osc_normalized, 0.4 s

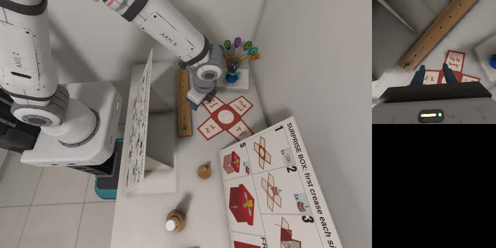R 519 77 98, -11 12 -99, 63 77 2, 45. Camera 504 -273 636, -6 44 -90, 100 -1 -7

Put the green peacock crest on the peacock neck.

[-0.155, -0.169, -0.072, -0.096, -0.025, 0.443, 0.17]
